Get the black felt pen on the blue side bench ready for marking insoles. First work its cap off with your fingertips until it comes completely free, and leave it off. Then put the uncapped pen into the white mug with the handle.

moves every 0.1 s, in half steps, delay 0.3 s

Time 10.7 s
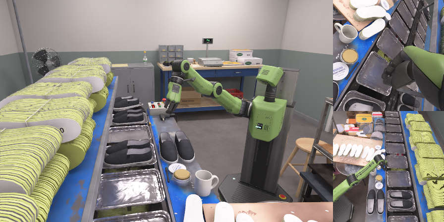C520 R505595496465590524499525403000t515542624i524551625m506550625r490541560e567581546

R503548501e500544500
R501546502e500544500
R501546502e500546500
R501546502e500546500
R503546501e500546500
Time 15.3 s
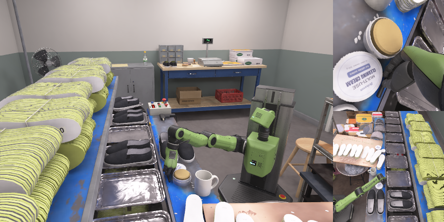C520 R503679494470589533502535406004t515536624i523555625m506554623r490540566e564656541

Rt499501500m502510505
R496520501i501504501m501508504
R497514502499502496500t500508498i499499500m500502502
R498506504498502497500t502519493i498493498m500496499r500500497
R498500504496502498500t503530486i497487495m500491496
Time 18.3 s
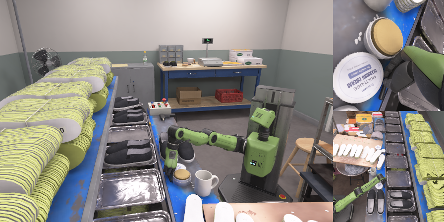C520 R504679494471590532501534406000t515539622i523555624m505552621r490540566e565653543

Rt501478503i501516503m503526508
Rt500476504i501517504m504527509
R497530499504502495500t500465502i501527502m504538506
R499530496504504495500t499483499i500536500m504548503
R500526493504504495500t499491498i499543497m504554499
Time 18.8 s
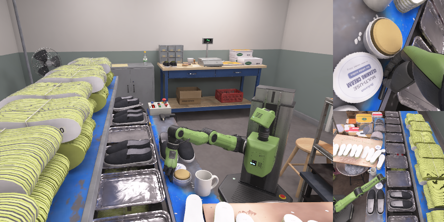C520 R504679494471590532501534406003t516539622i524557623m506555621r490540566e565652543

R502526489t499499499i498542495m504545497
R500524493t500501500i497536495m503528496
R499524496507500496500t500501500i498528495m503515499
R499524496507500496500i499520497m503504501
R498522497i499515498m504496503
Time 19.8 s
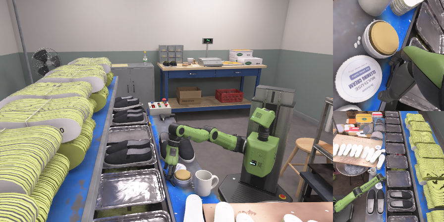C520 R505676494473591531499531405081t515508624i521597624m505610623r490540566e566649545

R499516503i502502500m503473499
R499516503505500497500i501500500m503481498
R500514500i502497501
R500510500i502495501m500504500
R499508498i502492501m499509501
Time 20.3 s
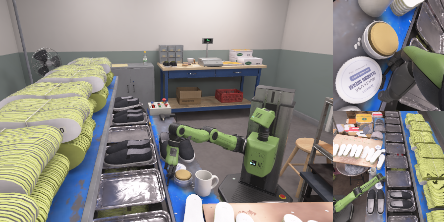C520 R506676494474591531499532405066t515508624i523595625m508582625r490540566e566649544

R500502500i502491501m499509501
R500496500503498501500i502492501m498506501e498512497
R500496500i501495500m499505501e501510497
R502498499500500500500i499498500e500510500
Re499504498
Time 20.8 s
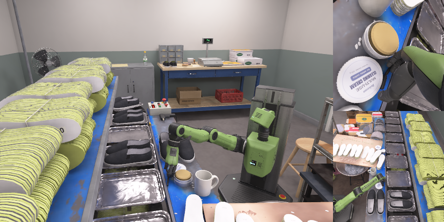C520 R506676494475591532499533406061t515509624i524589625m507581625r490540566e566649544

Ri499501500
R500502500t500499500i500502500
R499504503t500491500i500510500m500509500
R497506507502500499500t500489500i500511500m500510500
R497508507m500510500
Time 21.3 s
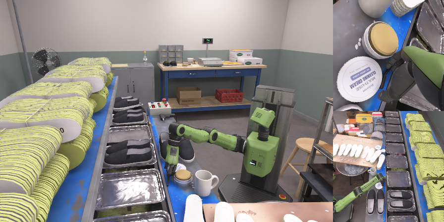C520 R506675494474591532499533406062t515509624i524584626m506586626r490540566e566650544

R499510506503500498500i500504499m501506499
Rm501505499
R497512499502500499500i500503499m501504499
R499510498m501504500
R499508496m502504500
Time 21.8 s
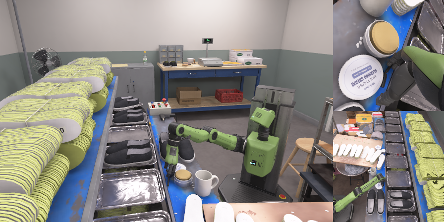C520 R506675496475591532499533406082t515498624i524595626m505594625r490540566e566649544

R499506491501500502500
R499504491
R501498494501498502500m502503501
R502492499499498503500i499502500
R500492500
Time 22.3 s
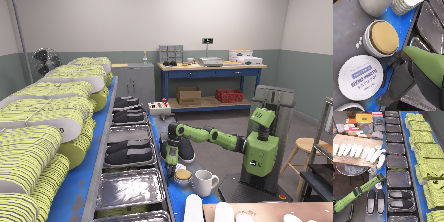C520 R506675495475591532499533406084t515497624i524595625m506596625r490540566e566649545

R500494500m501500500
Ri499499501m501499500
Ri498498501m500498500
hold
Ri500498500m499498500
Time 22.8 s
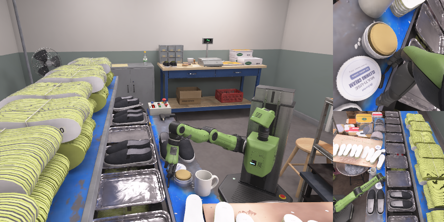C520 R506674494473591531499532405087t515497624i524598625m507599626r490540566e566650544

hold
hold
hold
R500494500
R501486502e501484502
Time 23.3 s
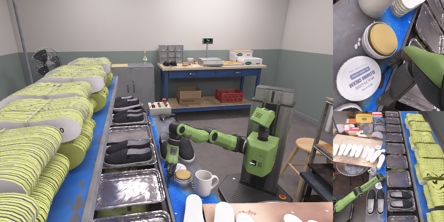C520 R506674494473591531499532405084t515497624i523596626m507596626r490540566e566650544

R500478500e501472502
R500470500e501466502
R500466500e500464500
R500458500e500462500
R500450500e500458500
R499448498e499456498
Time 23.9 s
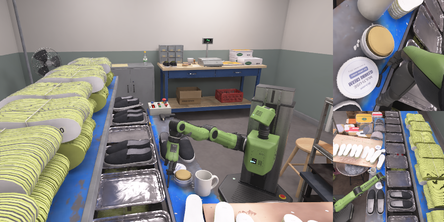C520 R506669495473591531499532405084t515497624i523596626m507596626r490540566e566645544

R499446498e500456500
R499448498e500454500
R499454498e500454500
R499454498e500454500
R499454498e500454500
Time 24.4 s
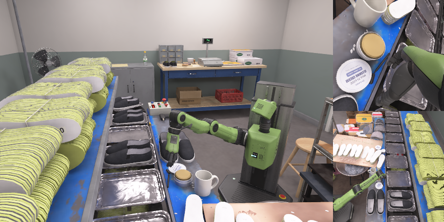C520 R506656495472591531499532405084t515497624i523596626m507596626r490540566e566634544

R500450500e500454500
R499452498e500454500
R499452498e500454500
R499452498e501454502
R499452498e501454502
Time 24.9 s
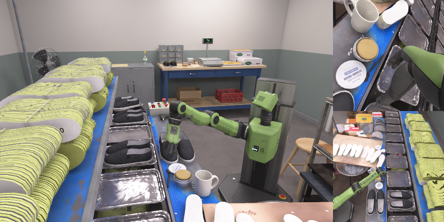C520 R506644495472591531499532405084t515497624i523596626m507596626r490540566e566622544

R499456498e501454502
R499454498e501454502
R499452498e501454502
R500452500e501454502
R499452498e500454500
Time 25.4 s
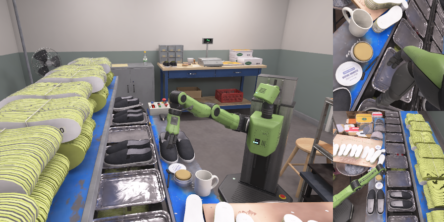C520 R506631495472591531499532405084t515497624i523596626m507596626r490540566e566609544

R499452498e500454500
R499452498e500454500
R499454498e501454502
R499454498e501454502
R498452501e501454502
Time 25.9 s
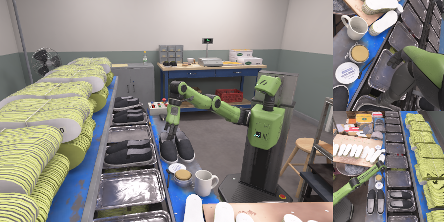C520 R506619495472591531499532405084t515497624i523596626m507596626r490540566e566597544

R498452501e501454502
R499454498e501454502
R499452498e500454500
R499452498e500454500
R499452498e500454500
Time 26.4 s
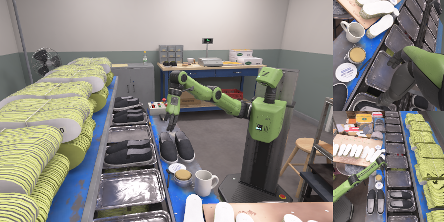C520 R506606495472591531499532405084t515497624i523596626m507596626r490540566e566584544

R499452498e501454502
R499452498e501454502
R500456500e501454502
R500464500e501452502
R499470498e501456504
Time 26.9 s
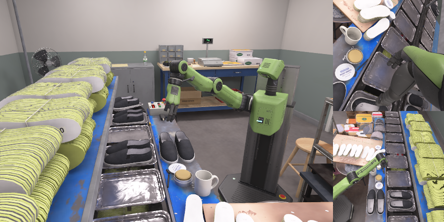C520 R506595495472591531499532405084t515497624i523596626m507596626r490540566e566572544

R499478498e501470502
R500484500e501484502
hold
hold
hold
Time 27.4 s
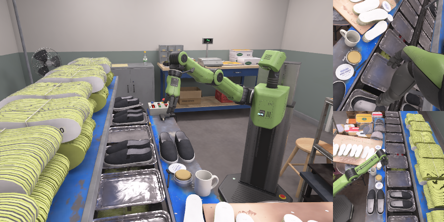C520 R506585494473591531499532405084t515497624i523596626m507596626r490540566e566560544

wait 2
Rt500499500i499502500m499490498
Rt500495500i496506500m498471489
Rt500492499i493508498m499454469
Rt500492499i493507498m501460456
hold
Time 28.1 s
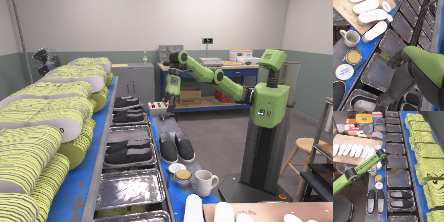C520 R506584494473591531499532405083t515497624i523596626m506594625r490540566e566560544

Rm501494483
Rm500498493
Rm500500495
R499506498499506498500t500510502i500495502
R492526491498520497500t500517502i500489502
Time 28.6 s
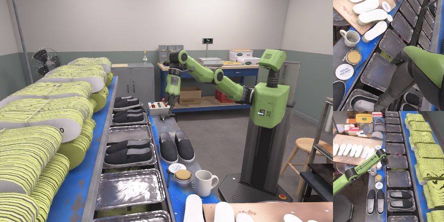C520 R506584494473591531499532405072t515488623i515605624m506544579r490540566e566560544

R485552484496536493500t500515501i500489501
R479578475493550493500t500510500i500488500
R480590477490560492500t500509500i500490500
R485596481487564494500t500512500i500488500
R487596484483564497500t500512500i500488500
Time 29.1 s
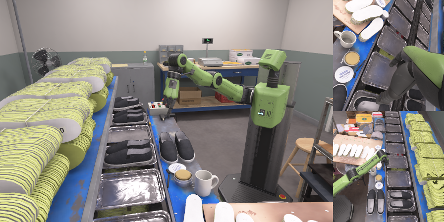C520 R504589493480592533487531406052t515503625i515595626m506544574r490540566e564567541

R491596487480562499500t500510500i500489500
R495596492477560501500t500509500i500488500
R498594494474558500500t500508500i500488500
R501592497473556499500t500510500i500488500
R504592499471554500500t500504500i500494500
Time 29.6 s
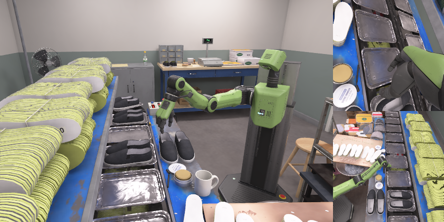C520 R501615487502597524438520424028t515518625i515577626m506544574r490540566e559600536

R507592503468552502500t500505500i500496500
R509592506465550501500t501506498i501493498
R510590508464548500500t500501500i500498500
R511588509463544498500t500501500
R512584511465540497500
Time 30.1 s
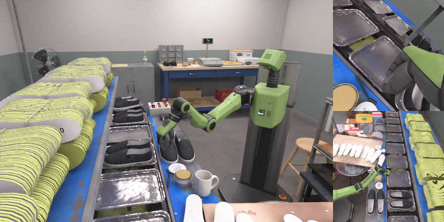C520 R502640486507600495408504461011t515528625i515564626m506544574r490540566e562632543

R510568512469532496500
R508546509476522497500
R505522504487512499500
hold
hold
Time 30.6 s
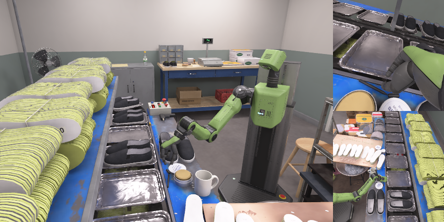C520 R504662487500593462400499498007t515531625i515562626m506544574r490540566e569655557

R501522497497500499500
R499544496496502501500
R501554497496500501500
R499550498
R500540500497500499500
